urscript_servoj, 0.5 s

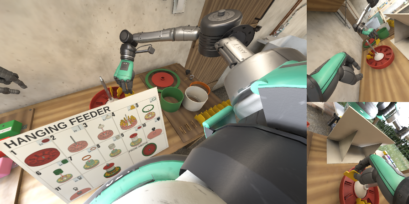R joints 98 37 -109 75 141 -87 -108, 445 -134 142, -9 7 -99, -74 66 11, 0, tips 15 40 124, 23 54 126, 6 54 125, -10 42 56, -22 42 51. L joints 79 53 -68 69 131 -75 -71, 558 230 240, 6 -33 -94, -16 93 -34, 5, tips 15 -33 125, 16 -61 126, 6 -44 75, -10 -40 66, -22 -39 60. Torso joints 319. Base. Head -31 50. Camera 89 -40 517, 50 -33 -80, -52 -85 3
servoj([1.7098, 0.6407, -1.9062, 1.3122, 2.4538, -1.5221, -1.8896]) # right
rq_move(255) # right
set_thumb([0.015, 0.040, 0.124]) # right
set_index([0.023, 0.054, 0.126]) # right
set_middle([0.006, 0.054, 0.125]) # right
set_ring([-0.010, 0.042, 0.056]) # right
set_little([-0.022, 0.042, 0.051]) # right
servoj([1.3798, 0.9336, -1.1842, 1.1999, 2.2897, -1.3055, -1.2441]) # left
rq_move(243) # left
set_thumb([0.015, -0.033, 0.125]) # left
set_index([0.016, -0.061, 0.126]) # left
set_middle([0.006, -0.044, 0.075]) # left
set_ring([-0.010, -0.040, 0.066]) # left
set_little([-0.022, -0.039, 0.060]) # left
set_torso([0.319])
set_base([0.000, 0.000, 0.0000])
set_head([-0.5487, 0.8781])

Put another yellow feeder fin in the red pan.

servoj([1.6161, 0.4215, -1.9108, 1.0476, 2.4289, -1.6063, -2.0591]) # right
set_thumb([0.017, 0.060, 0.116]) # right
set_index([0.021, 0.043, 0.121]) # right
set_middle([0.006, 0.044, 0.120]) # right
set_little([-0.021, 0.042, 0.051]) # right
servoj([1.3785, 0.9335, -1.1840, 1.1993, 2.2910, -1.3055, -1.2454]) # left
set_thumb([0.015, -0.033, 0.124]) # left
set_index([0.015, -0.062, 0.126]) # left
set_middle([0.006, -0.044, 0.074]) # left
set_little([-0.021, -0.039, 0.060]) # left
